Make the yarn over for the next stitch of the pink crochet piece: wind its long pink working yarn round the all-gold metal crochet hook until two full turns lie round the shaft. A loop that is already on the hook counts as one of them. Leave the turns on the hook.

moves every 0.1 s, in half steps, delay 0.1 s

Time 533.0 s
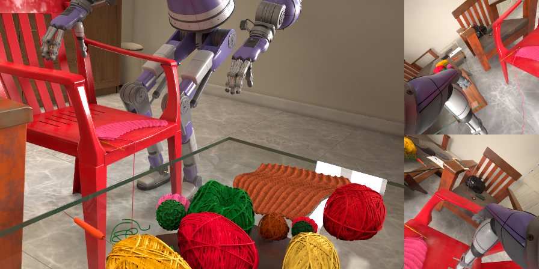C518 R405547561500600500444500417096t515488623i521606624m504606625r487607622e375466635 L529557546500600500556500583096t515512623i521394624m504394625r487393622e571494632

hold
Rm500498500
Ri498500500m500481499r500489501
Ri496500500m500456485r500458494
Ri495500500m502444462r502436467
Rm502457456r503448447
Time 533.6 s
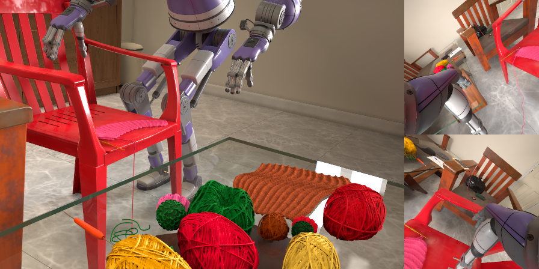C518 R405547561500600500444500417081t515488623i518606624m504563611r488565615e375466635 L529557546500600500556500583096t515512623i521394624m504394625r487393622e571494632

Ri498500500m502481468r502476456
Rm501495486r501496478
Rm500499494r500499493
Rm500500495r500500495
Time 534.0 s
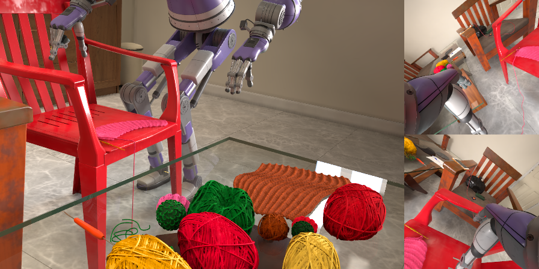C518 R405547561500600500444500417072t515488623i516605624m506543578r490540570e375466635 L529557546500600500556500583096t515512623i521394624m504394625r487393622e571494632

Lm500502500
Li498500500m500519499r500511501
Li496500500m500544485r500542494
Li495500500m502556462r502564467
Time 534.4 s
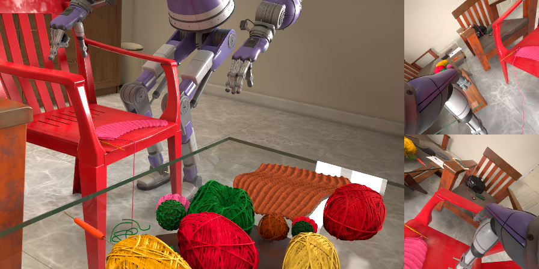C518 R405547561500600500444500417072t515488623i516605624m506544574r490540567e375466635 L529557546500600500556500583092t515512623i519394624m504415623r487408622e571494632

Lm502543456r503552448
Li498500500m502519468r503525455
Lr501503475
Lm500501494r500500492
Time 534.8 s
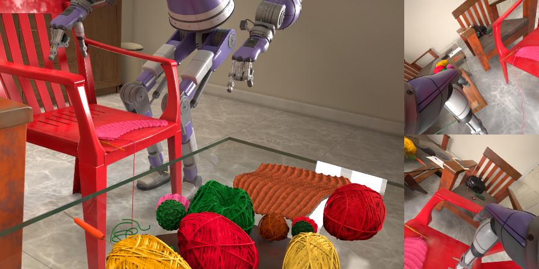C518 R405547561500600500444500417072t515488623i516605624m506544574r490540567e375466635 L529557546500600500556500583071t515512623i516395624m506456579r490460570e571494632

Li499501500m500500495r500500496
R510504496500496500500t500506501i499495501 L490500494t500494501i499506501
R528510489500490500500t500511501i499489501 L474502485502500502500t500489501i500511501
R550520481500482500500t500512501i500489501 L451504473504500506500t500488501i500514499
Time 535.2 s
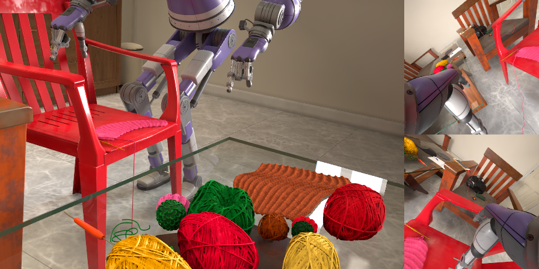C518 R407548560500600500447500415063t515493624i515600625m506544574r490540567e376466634 L527557545500600501556500583063t515507624i515401625m506456574r490460567e570494630

R567528472500474500500t500511499i500488496 L433506464504500508500t500489499i500513493
R579532468500470500500t500510494i500487488 L421508458504500508500t500490494i500513486
R585534464500468500500t500512487i501486483 L415508454504500508500t500488486i501512484
R589536464500466500500t500511484i501489487e563540476 L411508452504500508500t500489484i501510489
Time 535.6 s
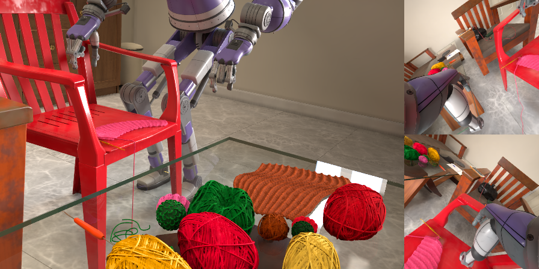C518 R422554553500600500465500406039t515508619i515581614m506544574r490540566e387471628 L511559537494600504556500583038t515492619i515420612m506456574r490460566e564499618

R587536464498466500500t501510487i502490493e562558488 L411506454504500508500t501490488i502510496
R585534466498468500500t501511493i501490498e562566496 L411506454504500510500t501489494i501510500
R581532468500470500500t501510498i500495500e568562498 L409508454506500510500t501490498i501510500
R567528472500474500500t501510499i500495500e564548498 L413508454506500510500t501489499i500505500
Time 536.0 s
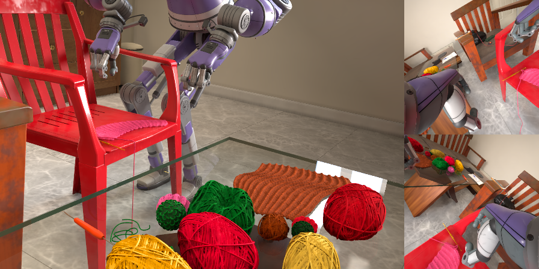C518 R440561546500600501487501401020t517522606i517570608m506544574r490540566e400483626 L493560527489599508556499583019t517478607i517432608m506456574r490460566e551505606

R551520479498480500500t500500499i500498500r500500499e552536501 L419506456504500508500t501492500i501504500
R532514487498488500500t500503498i501491496m500500498r500500497e534522503 L431506464502500506500t500503499i501503498r500500499
Rt500498500i500498500m501500500r501500500 L447504473502500506500t500498498i502511496m500500497r500500497
Rt500502501m500500501r500500501 L468502485t500501500i500501500m501500500r499500500
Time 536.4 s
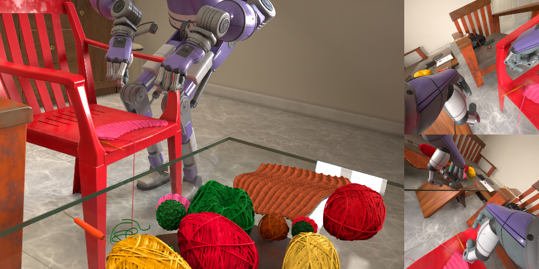C518 R447564543499600500497500400013t517526605i518564606m506543573r490540565e408488626 L478562520484598511556499583012t517475606i518438606m506457574r490460565e538509597

Rt500500501i500500501m500500501 L486500492t500498500m500500501r500500501
Rt501508498i502492497m500500498r500500498 Lt501498501i499495502m500500502
R500500500t501502500i500501500m500501500r500500499
Ri499502501m500500501r500500501 Lt500498500
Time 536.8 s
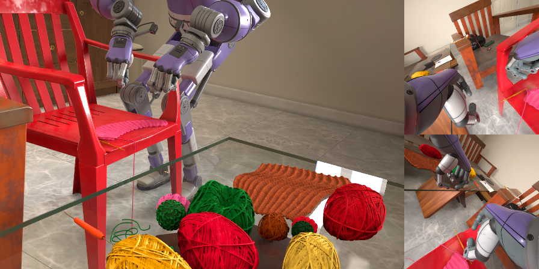C518 R447564543500600500497500400007t517530605i519561606m506544573r490540565e408488626 L476562519483598512556500583009t518471607i518436608m506457574r490460566e537509596

Rt500498501r500500501
R500502500r500500501 L502502500
R500510500i500501500e498508498 L502512502e500510502
R500526502e494518494 L502526502e502524500
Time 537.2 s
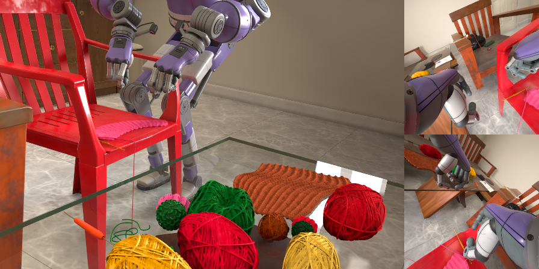C518 R447565543500600500497500400012t518528606i517566608m506543575r490540566e408488626 L477562519483598511556500583009t517470606i518436608m506457574r490460566e537509597

R500542502502498498500e492532490 L500542502e502538498
R500554500e494542490 L500552500e502544498
R500556500e496546490 L500556500500500500500e500546498
R502548500e492544490 L500548500e502542496
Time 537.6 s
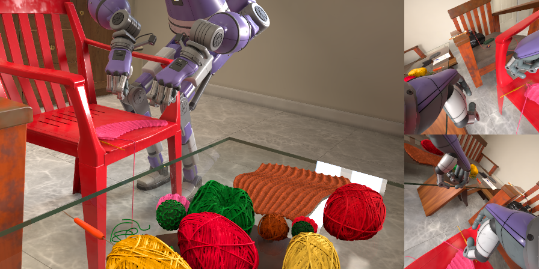C518 R447575544501600501498501400012t518528606i517566608m506543575r490540566e407496624 L477573519483598512556500583009t517470606i518436608m506457574r490460566e537518596

R502542500e488542490 L500544500e504542496
R500538498e486540490 L500540500e506542496
R498542498e486542490 L500542500e506544496
R500544500e486544488 L500542498e506544494
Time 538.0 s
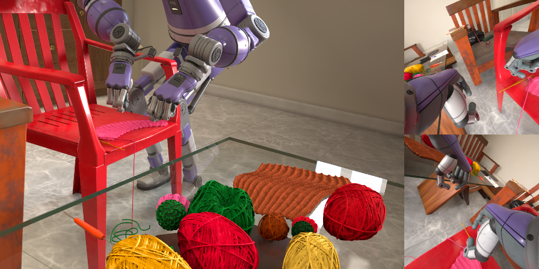C518 R447584544501600501498501400012t518528606i517566608m506543575r490540566e405505622 L477582519483598512556500583009t517470606i518436608m506457574r490460566e538527596

R498540500e484542488 L500540498e506542494
R500540500e484542488 L500540500e508540494
R498534498e482540486 L498534500e512540494
R500520498498500502500e480528487 L500520498e514532494
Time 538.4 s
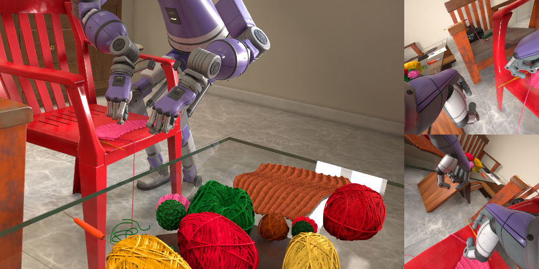C518 R447592543500600501498501400012t518528606i517566608m506543575r490540566e401514620 L477590519483598512556500583009t517470606i518436608m506457574r490460566e540535595

R500504500e488510492 L500502498e510514496
hold
hold
hold
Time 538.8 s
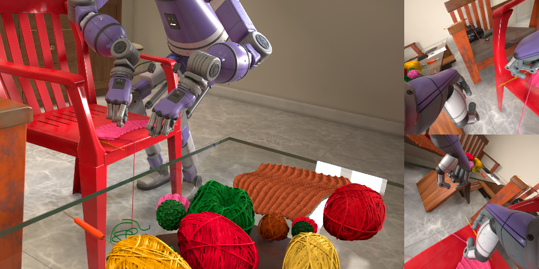C518 R447593543500600500498500400012t518528606i517566608m506543575r490540566e399515619 L477590519483598511556500583009t517470606i518436608m506457574r490460566e541537594

R500502500
R500506500
R500518498e508522508
R498532496500502498500e516538514
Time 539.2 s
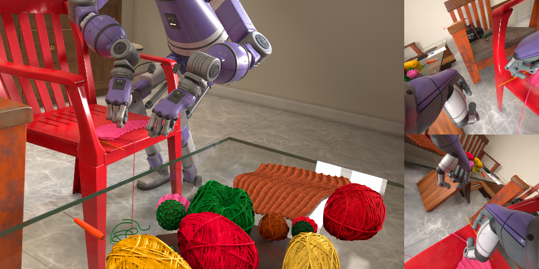C518 R447594543500600500498500400012t518528606i517566608m506543575r490540566e400517619 L477590519483598512556500583009t517470606i518436608m506457574r490460566e541537594

R498540496e520542517
R498540498e522538517
R500536500e522532513
R500530500e520524511
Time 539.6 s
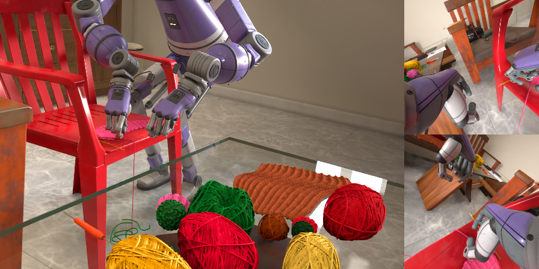C518 R447602542501600500497500400012t518528606i517566608m506543575r490540566e404524622 L477590519483598512556500583009t517470606i518436608m506457574r490460566e541537594

R500526500e518520510
R500520500e514516508
Re508510504
hold
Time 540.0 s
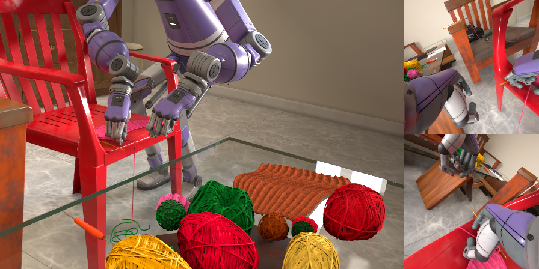C518 R447605542501600500497500400011t517528606i518566607m506543575r490540566e407527624 L477590519483598512556500583009t517470606i518436608m506457574r490460566e541537594

hold
Rt500504501i500497501
Ri500496501
hold
Rt500503501i500496501
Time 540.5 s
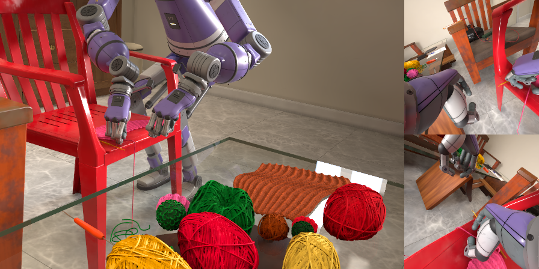C518 R447605542501600499497499400007t517531606i518562607m506543575r490540566e407527624 L477590519483598512556500583009t517470606i518436608m506457574r490460566e541537594

Ri500496501
Ri500496501
Rt500502500i500496501
Rt500503500i500496501
Ri500496501
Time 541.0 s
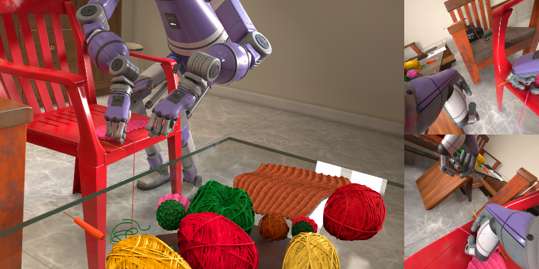C518 R447605542501600499497499400001t517534606i518558607m506543575r490540566e407527624 L477590519483598512556500583009t517470606i518436608m506457574r490460566e541537594

Rt500503500i500496501
Ri500496501
Rt500503500i500496500
hold
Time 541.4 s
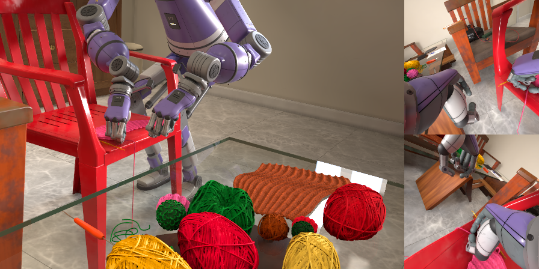C518 R447605542501600499497499400000t517537606i519553607m506543575r490540566e407527624 L477590519483598512556500583009t517470606i518436608m506457574r490460566e541537594

Rt500503500i500497500
Rt500503500i500497500
Rt500503500
Rt500504500i500497500
hold
Rt501499500i500501501
Rt501502498i500498499m500500499r500500499
Rt501504498i501497499m500500497r500500497
hold
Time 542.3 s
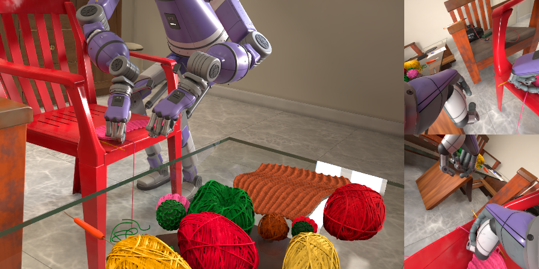C518 R447605542501600499497499400000t517540606i519552606m506543573r490540565e407527624 L477590519483598512556500583009t517470606i518436608m506457574r490460566e541537594

R498506504m500500497r500500497
R498498502m500500497r500500497
R496488504m500500497
R492478508m500500497r500500497
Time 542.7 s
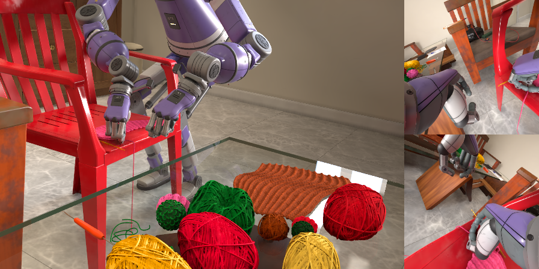C518 R447604543501600500497500400000t517540606i520552607m506543570r490540561e406527624 L477590519483598512556500583009t517470606i518436608m506457574r490460566e541537594

R486470514m500500497r500501497e462498507
R481470527502502500500m500500497e450502515
R473476539502508500500m500500497
R467486545500518500500m500501498r500501499
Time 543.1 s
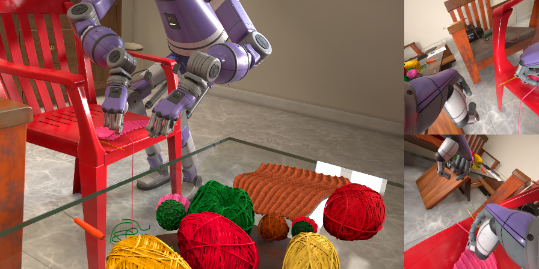C518 R443598548501600500495500400000t517540606i520552607m506544566r490541558e396527627 L477590519483598512556500583009t517470606i518436608m506457574r490460566e541537594

R461492545500526500500 L492504502
R457498541500530500500 L474510507
R451500531500528500500 L454518511
R439504522502528500500 L438524514
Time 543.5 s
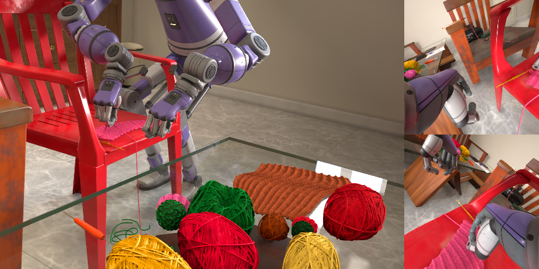C518 R434597556501600499475500403000t517540606i520552607m506544565r490542558e388529633 L472592520483598512556500583009t517470606i518436608m506457574r490460566e538539594

R432506510502528500500 L432528514
R436508496502526500500e484492504 L430526514
R444510483500524500500e494480488 L432524514
R451510475500522502500e502478482 L440522514
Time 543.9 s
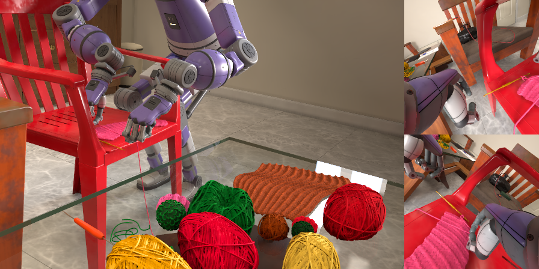C518 R421599556501600500458500409000t517540606i520552607m506544565r490542558e384528634 L458598523483598512556499583009t517470606i518436608m506457574r490460566e528544594

R465508479500516502500e508488486 L456518511
R484504488 L478510507
L494502500498500502500
hold
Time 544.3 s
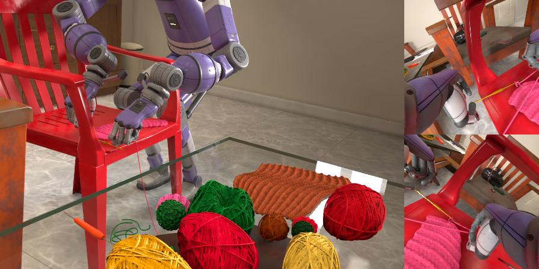C518 R416600553500600500451500413000t517540606i520552607m506544565r490542558e385526632 L452600524483598511556500583009t517470606i518436608m506457574r490460566e524546594

hold
hold
hold
hold
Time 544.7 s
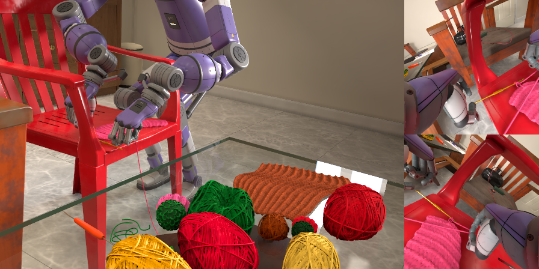C518 R416600553500600500451500413000t517540606i520552607m506544565r490542558e385526632 L452600524483598511556501583009t517470606i518436608m506457574r490460566e524546594

hold
hold
hold
hold
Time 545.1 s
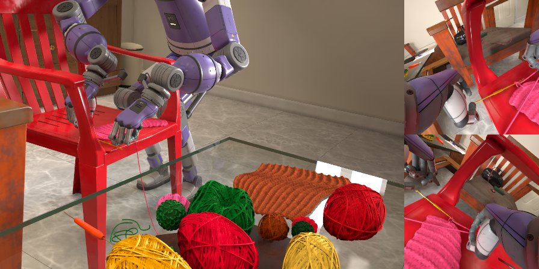C518 R416600553500600500451500413000t517540606i520552607m506544565r490542558e385526632 L452600524483598511556501583009t517470606i518436608m506457574r490460566e524546594

hold
hold
hold
hold
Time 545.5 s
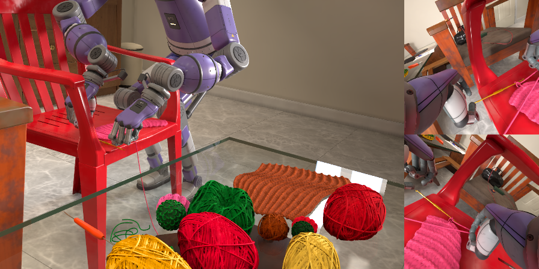C518 R416600553500600500451500413000t517540606i520552607m506544565r490542558e385526632 L452600524483598511556501583009t517470606i518436608m506457574r490460566e524546594

hold
hold
hold
hold
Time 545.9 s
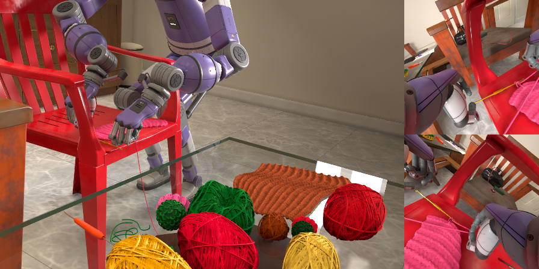C518 R416600553500600500451500413000t517540606i520552607m506544565r490542558e385526632 L452600524483598511556501583009t517470606i518436608m506457574r490460566e524546594

hold
hold
L494512504500502498500
L490524506
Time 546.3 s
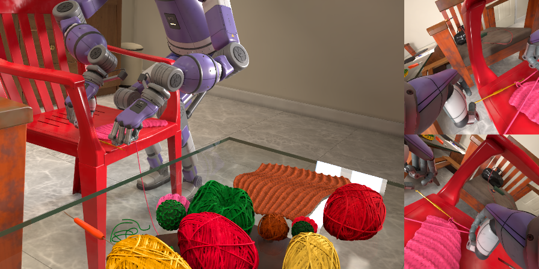C518 R416600553500600500451500413000t517540606i520552607m506544565r490542558e385526632 L452601525483598511556500583009t517470606i518436608m506457574r490460566e523547594

L492528506500502500500
L498524502
L500514500
hold
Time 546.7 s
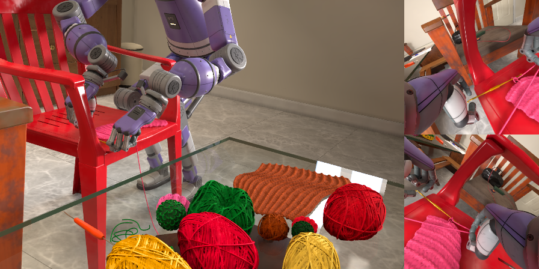C518 R416600553500600500451500413000t517540606i520552607m506544565r490542558e385526632 L451605525483598511557500582009t517470606i518436608m506457574r490460566e522548595

hold
hold
Ri500496498 Lt500499500i500501500
Rt501507496i500493496 Lt500495500i500505500
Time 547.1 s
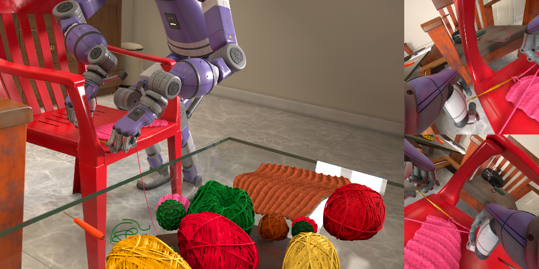C518 R416600553500600500451500413000t517540606i520551607m506544565r490542558e385526632 L451605525483598511557500582009t517470606i518436608m506457574r490460566e522548595

Rt502511493i502490494
Rm500500499r500501499 Li500505500
Lt500498500i501505500
Rm500501498r500501498 Li501505500
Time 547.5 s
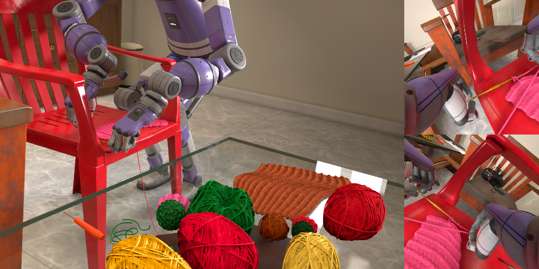C518 R416600553500600500451500413000t517540606i519551607m507544564r490543557e385526632 L451605525483598511557500582001t517465606i518442608m506457574r490460566e522548595

Lt500498500i501505500
Lt500498500i500505500
Lt500497500
Lt500497500
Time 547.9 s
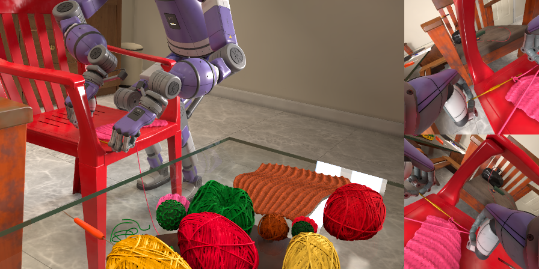C518 R416600553500600500451500413000t517540606i519551607m507545563r490543556e385526632 L451605525483598511557500582000t517463607i519447608m506457574r490460566e522548595

Lt500496500
Lt501498498i501504497m500500499r500500499
Lt501496496i502507495m500500497r500500497
Lt501494495i502508494
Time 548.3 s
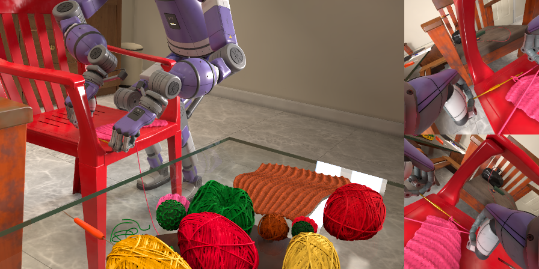C518 R416600553500600500451500413000t517540606i519551607m507545563r490543556e385526632 L451605525483598511557500582000t518462606i520449607m506457573r490460565e522548595

Lt501494497i501506497m500500497r500500497
R504498504 L500494500t501493497i500506497m500500497r500500497
R510496510 L500486500m500500497r500500497
R516494516500502500500 L500478500t501492496i499507496m500500497r500500497
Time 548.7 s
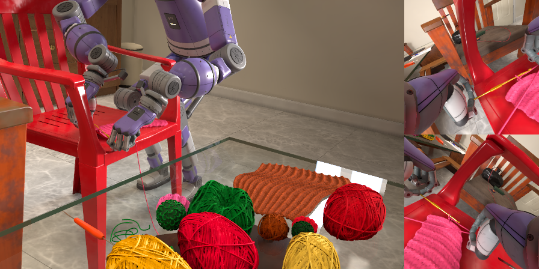C518 R417599554500600500451500413000t517540606i519551607m507545563r490543556e385526632 L451604525483598511557500582000t518461606i522450607m506457569r490460561e522547595

R516494518 L500472500500502500500m500500497r500500497
R516494518 L500468500500508500500
R516494516 L500468500500512500500t502495498i499505497m500500497r500499497
R518494516 L498474500500514500500t502497499i499503498m500499498r500499499
